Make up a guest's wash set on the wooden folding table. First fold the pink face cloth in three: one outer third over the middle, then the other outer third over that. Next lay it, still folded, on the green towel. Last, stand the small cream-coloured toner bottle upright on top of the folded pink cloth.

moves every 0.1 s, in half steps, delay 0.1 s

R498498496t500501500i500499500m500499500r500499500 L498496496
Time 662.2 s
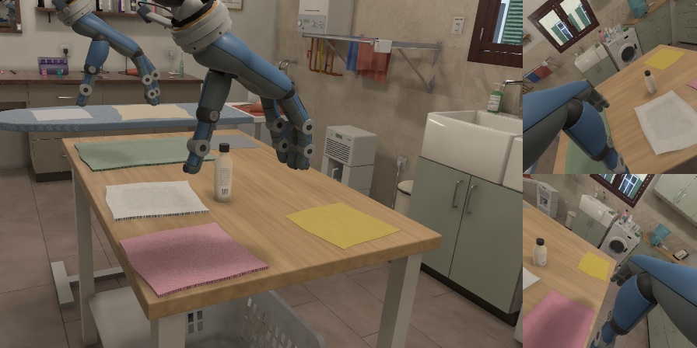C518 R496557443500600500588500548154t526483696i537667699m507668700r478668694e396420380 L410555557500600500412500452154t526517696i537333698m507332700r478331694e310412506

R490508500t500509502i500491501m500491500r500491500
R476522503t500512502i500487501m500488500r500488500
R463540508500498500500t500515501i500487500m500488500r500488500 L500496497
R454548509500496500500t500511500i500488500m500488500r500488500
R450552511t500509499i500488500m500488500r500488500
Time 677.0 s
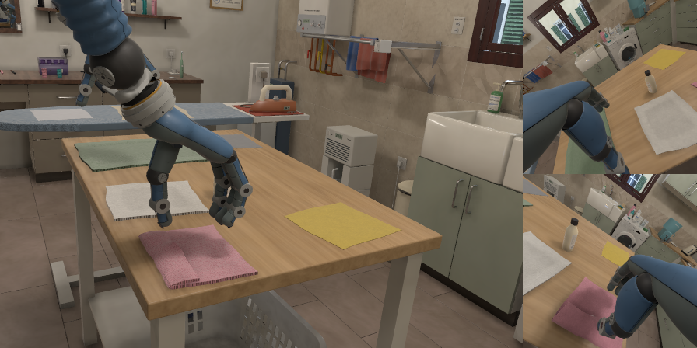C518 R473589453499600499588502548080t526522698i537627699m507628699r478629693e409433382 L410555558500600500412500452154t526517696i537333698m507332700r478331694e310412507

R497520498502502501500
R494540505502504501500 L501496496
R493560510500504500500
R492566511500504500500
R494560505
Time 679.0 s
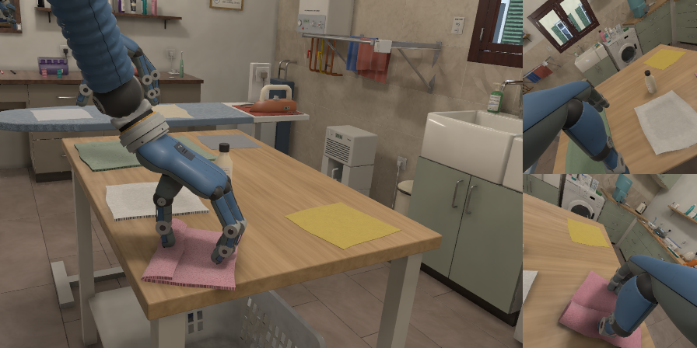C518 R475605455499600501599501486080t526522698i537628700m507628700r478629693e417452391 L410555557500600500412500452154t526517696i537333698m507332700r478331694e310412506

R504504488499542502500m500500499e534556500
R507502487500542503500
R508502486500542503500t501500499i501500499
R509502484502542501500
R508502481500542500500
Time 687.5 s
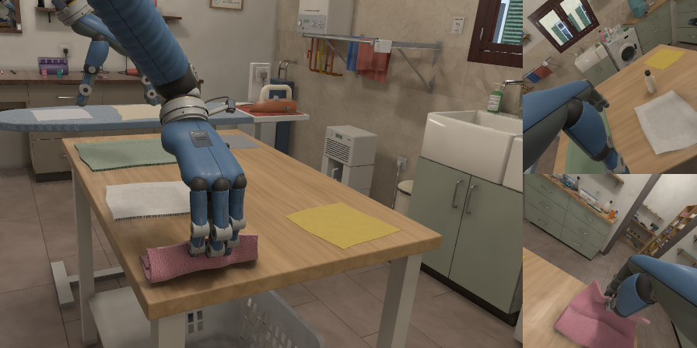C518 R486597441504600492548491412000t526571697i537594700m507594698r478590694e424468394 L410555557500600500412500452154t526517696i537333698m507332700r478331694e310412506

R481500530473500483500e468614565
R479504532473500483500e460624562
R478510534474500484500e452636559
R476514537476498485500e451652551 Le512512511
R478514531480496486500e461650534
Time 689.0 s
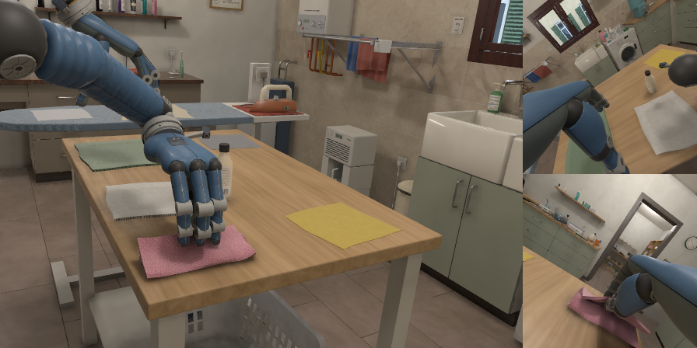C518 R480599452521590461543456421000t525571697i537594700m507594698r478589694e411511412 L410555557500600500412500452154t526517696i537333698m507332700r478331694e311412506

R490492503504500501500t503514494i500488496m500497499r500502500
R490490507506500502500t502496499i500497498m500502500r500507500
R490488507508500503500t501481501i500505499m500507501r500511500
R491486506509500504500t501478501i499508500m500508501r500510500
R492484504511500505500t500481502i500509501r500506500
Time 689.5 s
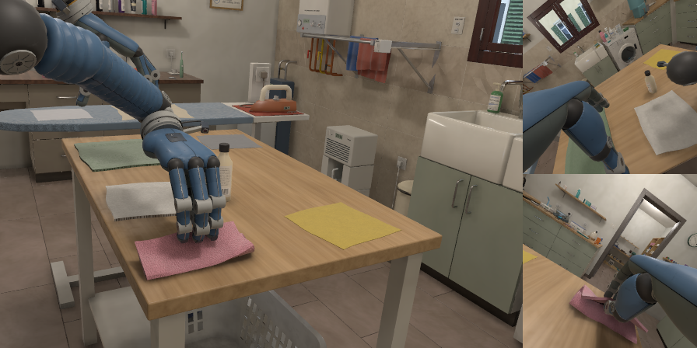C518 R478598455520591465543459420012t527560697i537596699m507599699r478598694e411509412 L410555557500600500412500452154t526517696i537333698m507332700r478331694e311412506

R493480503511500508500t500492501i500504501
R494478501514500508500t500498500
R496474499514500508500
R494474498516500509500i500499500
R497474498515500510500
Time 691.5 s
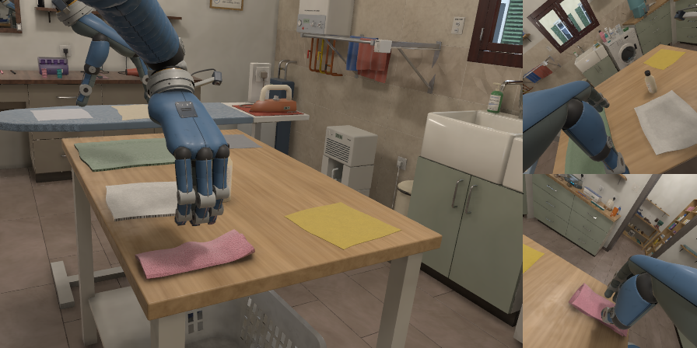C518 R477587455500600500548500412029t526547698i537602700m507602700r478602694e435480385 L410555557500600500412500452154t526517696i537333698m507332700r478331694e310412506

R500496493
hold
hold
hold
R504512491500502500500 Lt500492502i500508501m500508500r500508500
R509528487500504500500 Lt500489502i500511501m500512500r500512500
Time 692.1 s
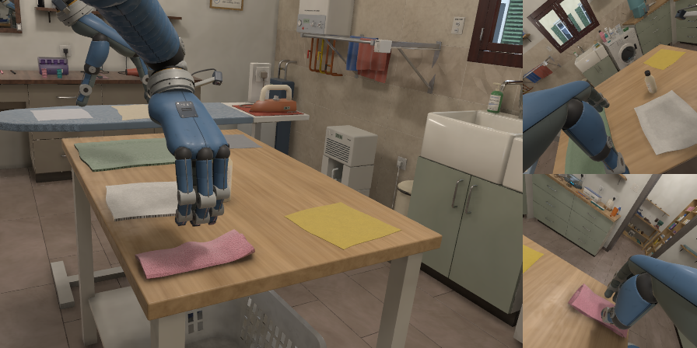C518 R477587454501600500548500412029t526547698i537602700m507602700r478602694e435479385 L410555557500600500412500452154t526517697i537334699m507333700r478332694e310412506

R514548480 Lt500489501i500512500m500512500r500512500
R515556479502504501500 Lt500489500i500512500m500512500r500512500
R510556483 Lt500490499i500512500m500512500r500512500
R505546489501504498500 Lt500490500i500512500m500512500r500512500
R500538497 Lt500489500i500512500m500512500r500512500
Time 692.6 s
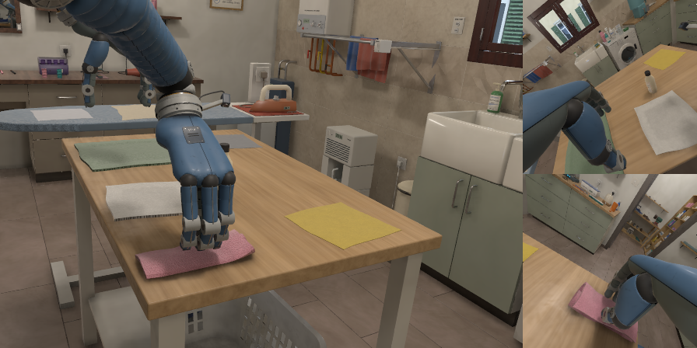C518 R480599451499600500545501411029t526547698i537602700m507602700r478602694e437486384 L410555557500600500412500452117t527497698i537356700m507354699r478354694e310412506

R498528499 L497496493t500488500i500512500m500512500r500512500
R498518496 L506502475501508498500t500490500i500512500m500512500r500512500
R497506493 L515508449501516496500t500490500i500512500m500512500r500512500
R483500486502498501500 L525514417501528491500t500490500i500505500m500510500r500505500
R468500479502496501500i500501500 L532518397503534490500t500490500i500504500m500505500r500505500
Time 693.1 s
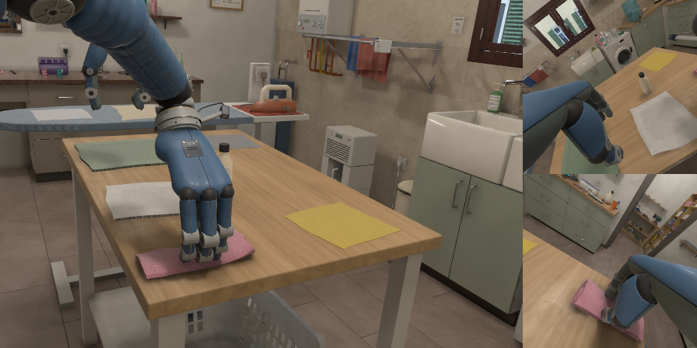C518 R480604451501600500545500411028t527547698i537601700m507602699r478602694e436491386 L412557552502600500409501458080t527480698i537376700m507374700r478373694e310412507

R454500472500496500500 L536522385501538488500t500500499i500503500m500501500r500504500
R449500471500496500500t500501501 L538524382501540488500t500494499i500508499m500503499
R451500472499496502500m500501501 L538524382499540487500t499500500i500501500m500501500
R458500477 L538524382499540487500t500491500i500503500m500503500
R470502483t499500500 L538524382499540487500t500499501i500497501m500500501
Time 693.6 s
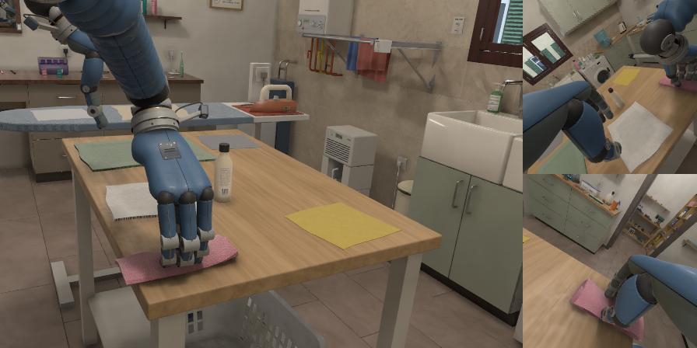C518 R471604445502600501548500412027t527549698i537602700m507602699r478602694e439485380 L421563526510599501401510488068t526473698i537380699m507378699r478377694e309417514

R485498490 L537524384498538486500i500498500
R496480495t499499500 L533524381499532484500m500499500e535556540
R499456494 L529526381498522482500t500501500e556540511
R503432490499498502500t499499499 L522528373499508477500
R511420478500494500500 L513528372497492473500
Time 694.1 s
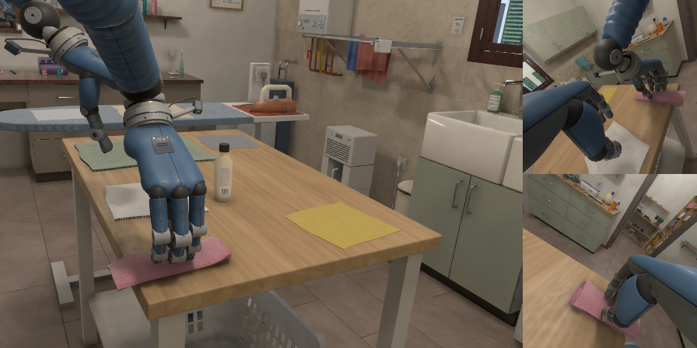C518 R469600444501600500548500412028t526548698i537602700m507602700r478602694e440482379 L430569499522598499403522513068t526472698i537379700m507379700r478377694e316425519

R528424458500488500500 L508530373498482472500
R545434437500482500500t500500501 L505534376499476470500
R559440422499476502500 L507536377501474471500
R562442417500474503500t501500500 L505540376500474473500
R563440415499474502500 L507540374500474473500
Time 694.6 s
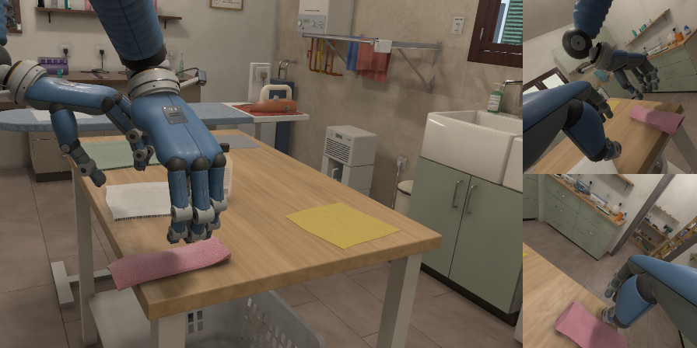C518 R478584432501600501560500420029t526547699i537602700m507602700r478602694e443469364 L433576470545589505411545497068t526472698i537379700m507378700r478377694e345429498

R563440415500476500500 L508542375500474473500
R562440417498476499500 L513546379501472478500
R562438417498476499500 L520548384503468482500e601634400
R561438418498474499500 L525552390501466488500
R561440418498476499500 L526552398500466493500
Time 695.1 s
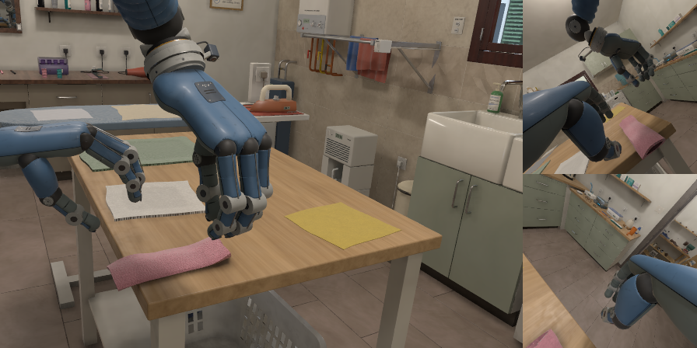C518 R493570412500600501576501435029t527547698i537602700m507602700r478602694e446457338 L437586443558579519424561477068t526472698i537379700m507378700r478377694e375455474

R559440422498476499500 L525544417501472496500e544606443
R556442425498478499500 L517532438500480497500e529594474
R544452438498482499500 L509518467500490497500e516564499
R531464456498486499500 Le506530509
R516478477
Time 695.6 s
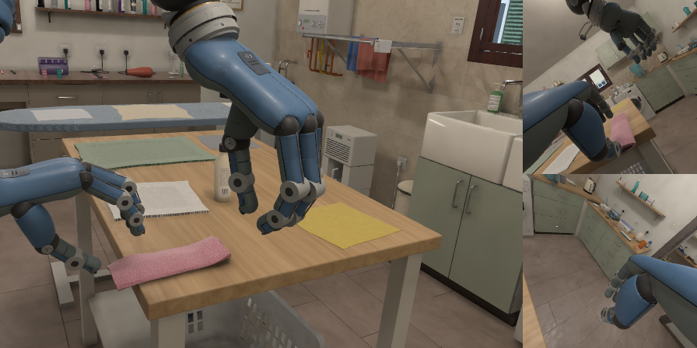C518 R506558395499600501587501451029t527547698i537602700m507602700r478602694e445451313 L442595428555577532432563462068t526472698i537379700m507378700r478377694e385479460

hold
hold
hold
L497496500500500500500
R497496498
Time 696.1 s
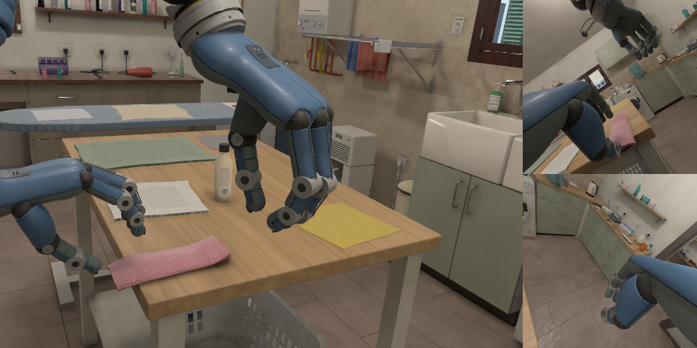C518 R508557393500600501588500452029t527547698i537602700m507602700r478602694e444451309 L442595428556578530432563463068t526472698i537379700m507378700r478377694e385480462

R496496499 L497498500
L500516500503500495500e506536502
L503536500505500489500e511576505
L501556498508500486500e513608499
L498564499507500483500e509622504
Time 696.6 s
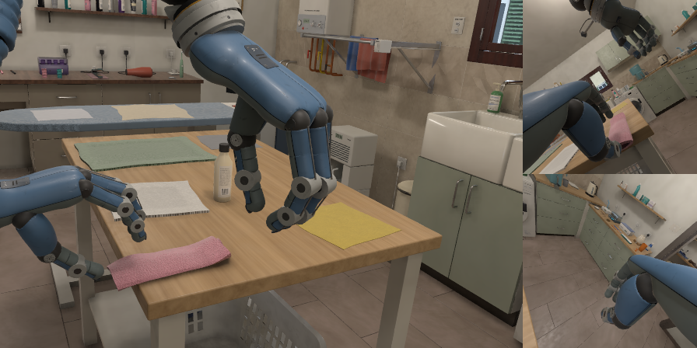C518 R508557392500600501588500452029t527547698i537602700m507602700r478602694e444451309 L443599428558575532434566464068t526472698i537379700m507378700r478377694e386486462

L497566500507500483500e503624507
L500560503506500485500e496614512
L515540510505502489500e494576515
L527518517e492540531
L534502522e492514541
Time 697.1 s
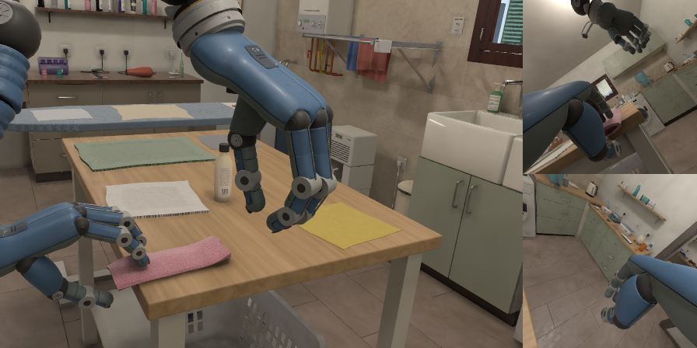C518 R508557392500600501588500452029t527547698i537602700m507602700r478602694e444451309 L446611429566565537443576469068t526472698i537379700m507378700r478377694e387512462

L531498522e492508541
L520496514
hold
hold
hold
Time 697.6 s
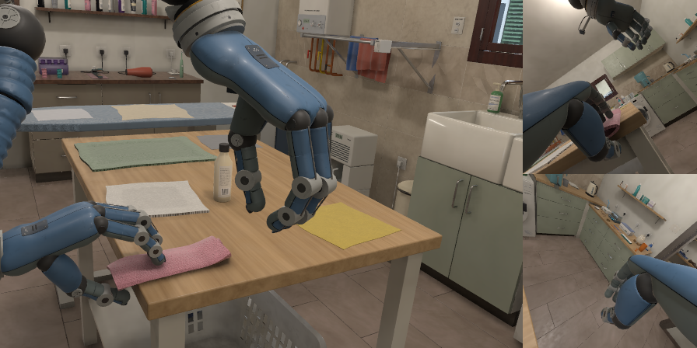C518 R508557392500600500588500452029t527547698i537602700m507602700r478602694e444451309 L451612432566566536442575469068t526472698i537379700m507378700r478377694e385514469

hold
hold
hold
L496494502
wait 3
L494494498t500496500i500503500m500503500r500503500
L490490497t500494500i500505500m500505500r500505500
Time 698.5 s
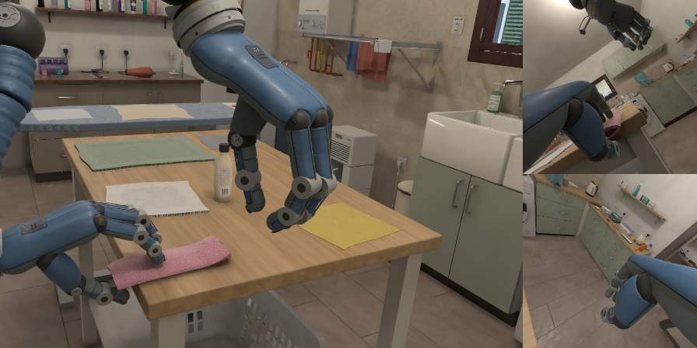C518 R508557392500600500588500452029t527547698i537602700m507602700r478602694e444451309 L451611433566566536442575469068t526472698i537379700m507378700r478377694e385513469

L490486497m500505500r500505500
L492482497t500495500i500504500m500505500r500505500
L496482499t500496500i500504500m500505500r500505500
L496482499t500496500i500504500m500505500r500505500
L494486501t500495500i500504500m500505500r500505500
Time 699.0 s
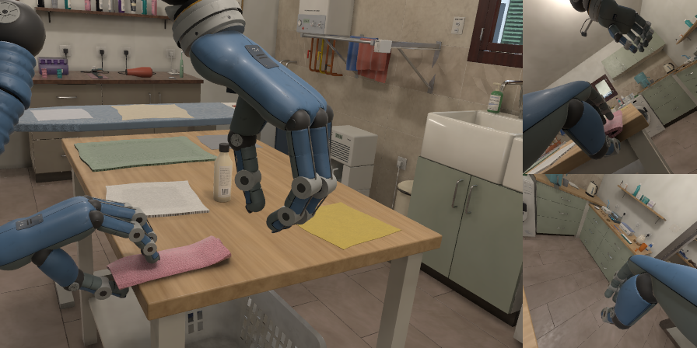C518 R508557392500600500588500452029t527547698i537602700m507602700r478602694e444451309 L450609432566566536442575469053t527465698i537385700m507386700r478385694e386511469

L494490498t500495500i500504500m500505500r500505500
L494492498t500495500i500504500m500505500r500505500
Lt500495499i500504500m500505500r500505500
L494492501t500495499i500504500m500505500r500505500
L493492500t500495500i500504500m500505500r500505500
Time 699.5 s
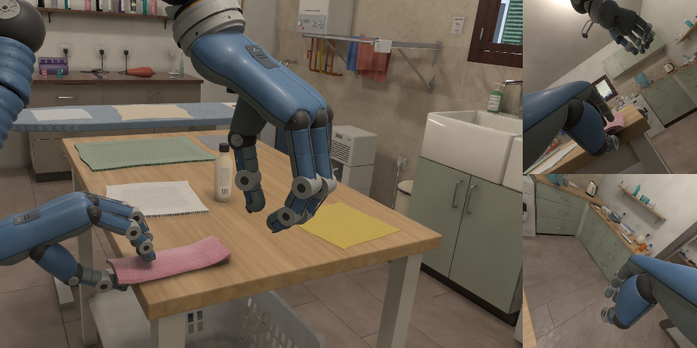C518 R508557392500600500588500452029t527547698i537602700m507602700r478602694e444451309 L449607431566566536442575469039t527457698i537392700m507394700r478394694e386510469

L493492500i500504500m500505500r500505500
L494492498t499497500i500504500m500505500r500505500
L496492499t499496500i500504500m500505500r500505500
L496492499t500495500i500504500m500505500r500505500
L497490500t500495500i500504500m500505500r500505500
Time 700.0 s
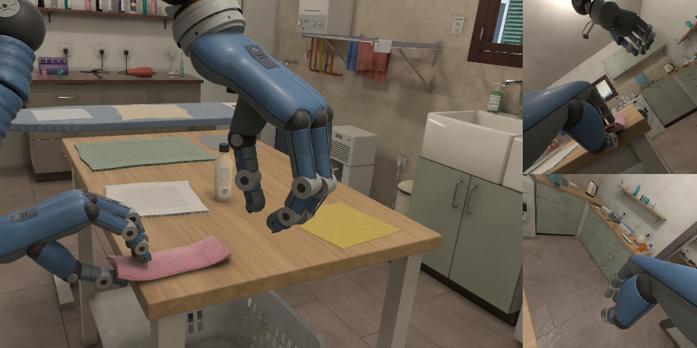C518 R508557392500600500588500452029t527547698i537602700m507602700r478602694e444451309 L448606431566566536442575469025t526451698i537398700m507403700r478402694e386509469

L499488502t500495500i500505500m500505500r500505500
L500486503t500495500i500505500m500505500r500505500
L502484504t500495500i500505500m500505500r500505500
L510470507t500495500i500505500m500506500r500505500
L519450511499500502500t500494500i500505500m500506500r500505500
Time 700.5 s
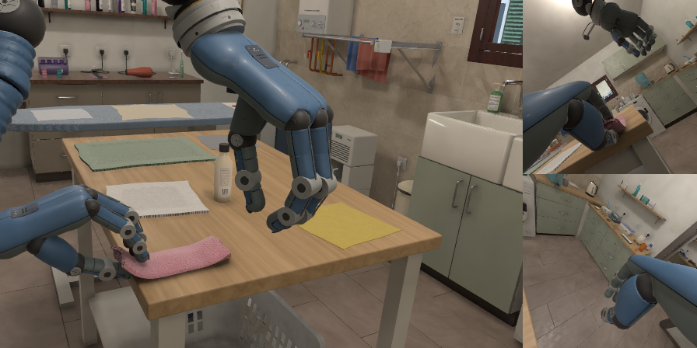C518 R508557392500600500588500452029t527547698i537602700m507602700r478602694e444451309 L448604431566566536442575469011t526444698i537405700m507410700r478410694e386507470

L528430515498500503500t500493500i500506500m500507499r500505500
L533418519t500498499i500507499m500508498r500505500
L535412523498500503500i500509499m500504498r500504500
L538410522i500509499e482426542
L540406526499500502500i500509499
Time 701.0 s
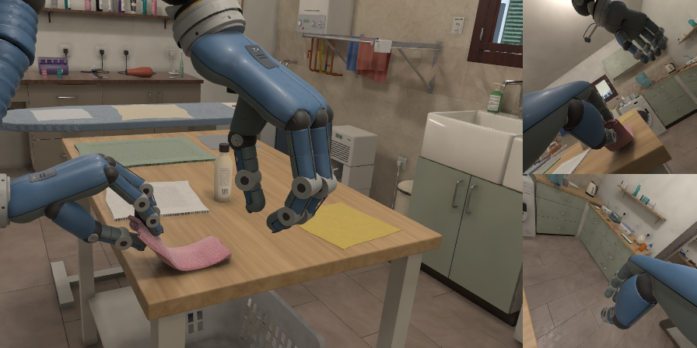C518 R508557392500600500588500452029t527547698i537602700m507602700r478602694e444451309 L455589435564568535440573468008t526446699i537411701m507414701r478418694e384492476

L543404526t501489498i500505498m500505498
L546400528498500499500t502479495i500509496m500508497
L544400531t503471491i499513494m501510496
L532402545t503470490i499516494m501512495e463432548
L513410564i499516494e457438560
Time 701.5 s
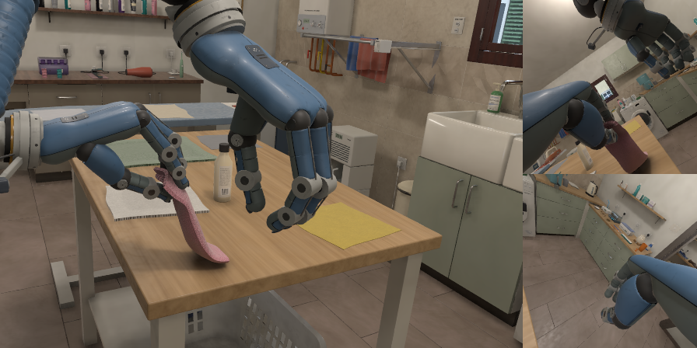C518 R508557392500600500588500452029t527547698i537602700m507602700r478602694e444451309 L466567441563570535439572467005t525445699i537414701m506414701r478419694e378473485

Re508514503 L485434586501500496500e451452571
L460458600502500494500e451466575
L440482607503500492500e451482575
L433492607504500491500e453490572
L429500606506498492500e453494569
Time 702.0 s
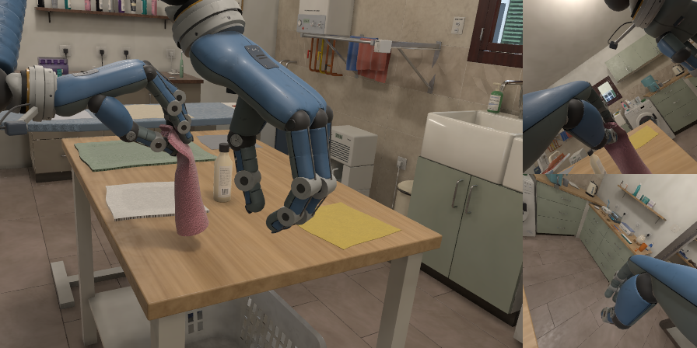C518 R508557392500600500588500452029t527547698i537602700m507602700r478602694e444451309 L463553460565568535440574468005t525444699i537414700m506414702r478419694e366460501

L430500605505498493500e449496567
L430500607505496493500e445496569
L430498607505496493500
L432498609505496493500
R497496500 L433500607503496495500
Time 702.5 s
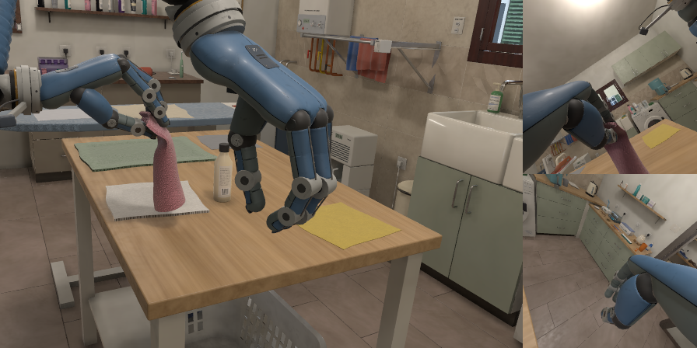C518 R508557392500600501588500452029t527547698i537602700m507602700r478602694e444452308 L448553485569562536445578471005t525444699i537414701m506414702r478419694e352457518

L440502612503496495500e431498561
L448502613503496495500e430500560
L459504616503496495500e432502554
L469502615503498495500e435500547
L478502617503496495500e439502540
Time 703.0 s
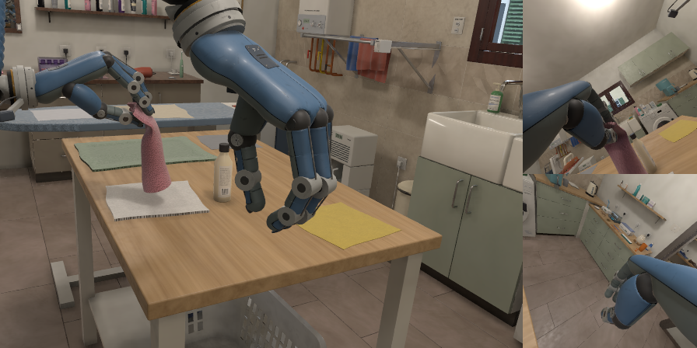C518 R508557392500600501588500452029t527547698i537602700m507602700r478602694e444452308 L435553511572558538449582473005t525444699i537414701m506414702r478419694e335456532

L486502616503496495500e444504536
L493504613503494495500
L496504613503496495500
L498504612
L498502612503498495500
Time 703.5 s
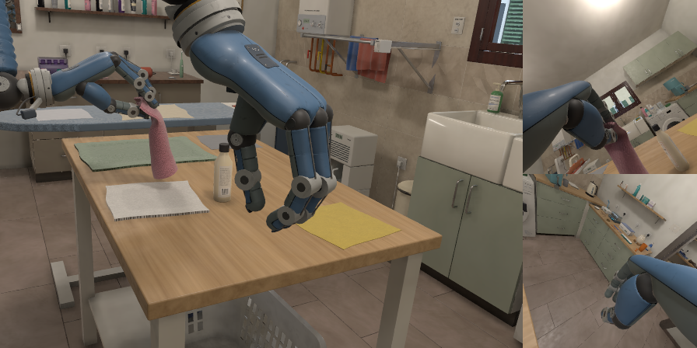C518 R508557393500600501588500452029t527547698i537602700m507602700r478602694e444452308 L433555538574554540453584474005t525444699i537414701m506414702r478419694e321456541

L498502612
L497502611503498495500
L498502612503496495500
L497502611503496495500
L498502612503496495500e489536519
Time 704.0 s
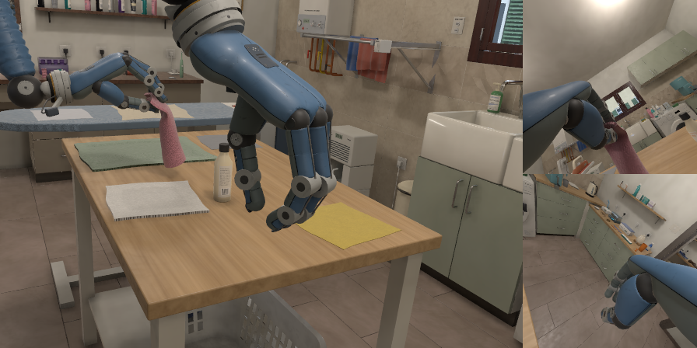C518 R508557393500600500588500452029t527547698i537602700m507602700r478602694e444452308 L433556566576551541455586476004t525444699i537414701m506414702r478418694e312459546

L498500612503498495500
L498502612502498494500
L498502609502498494500
L498502609505496493500
L501500609505496493500
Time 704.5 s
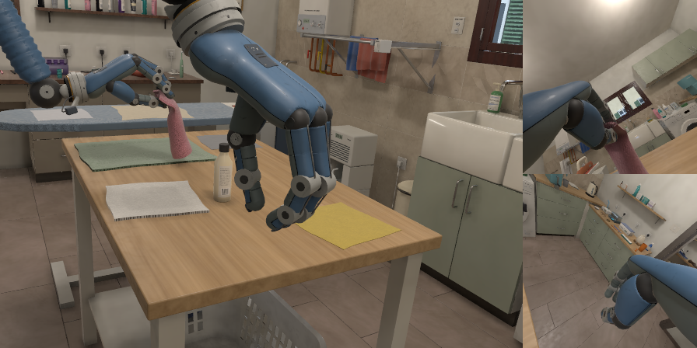C518 R508556393500600500588500452029t527547698i537602700m507602700r478602694e444452308 L433558593578547541458588477004t525444699i537414701m506414702r478418694e308466550

L501500609
L501500609503496495500
L499500608503496495500
L500500603505496493500
L500498586
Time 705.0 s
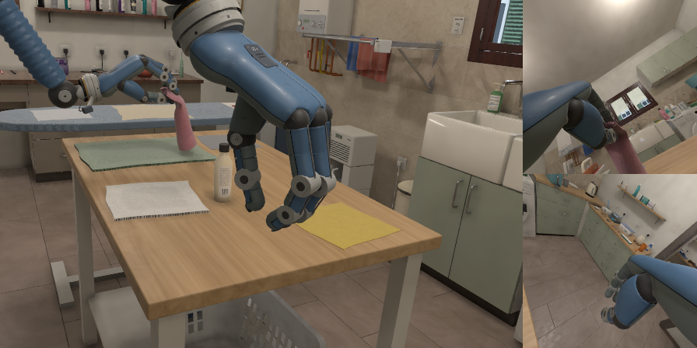C518 R508557393500600500588500452029t527547698i537602700m507602700r478602694e444452308 L433559620579544542461590480004t525444699i537414701m506414702r478418694e309476553

L500496562503496495500
L501492530
hold
hold
L502494494
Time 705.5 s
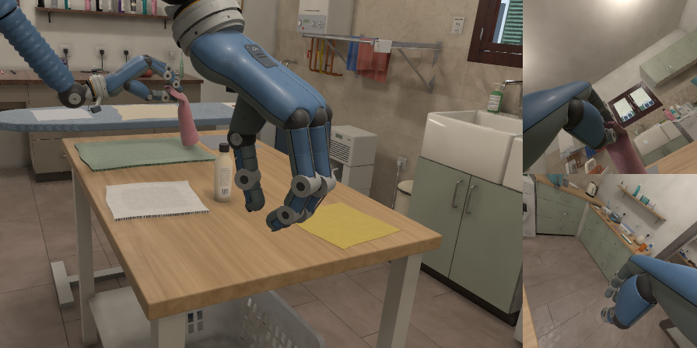C518 R508557393500600500588500452029t527547698i537602700m507602700r478602694e444452308 L433560634580541543464591481004t525444699i537414701m506414702r478418694e312484553

hold
hold
hold
hold
hold
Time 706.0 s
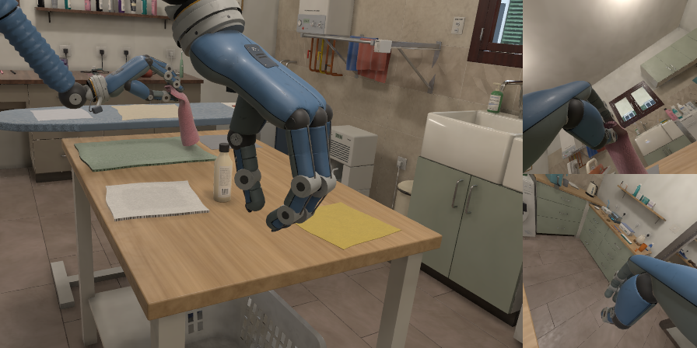C518 R508557393500600500588500452029t527547698i537602700m507602700r478602694e444452308 L434560634580541544464591481004t525444699i537414701m506414702r478418694e312484553

hold
L500494497500502500500
hold
hold
hold
